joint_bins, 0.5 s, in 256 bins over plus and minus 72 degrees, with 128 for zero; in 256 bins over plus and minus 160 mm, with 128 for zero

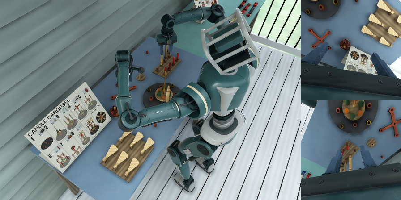R joints 117 13 -95 87 116 -92 98, 429 0 313, 0 0 -100, 43 90 0, 46. L joints 117 74 -90 111 -74 111 -110, 369 359 313, 0 0 -100, -50 87 0, 110. Torso joints 408. Base. Camera -324 835 1249, 46 -43 -78, -68 -73 0

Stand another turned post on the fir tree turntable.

114 137 120 102 115 129 92 106 128 128 128 128 128 128 128 255 128 128 128 128
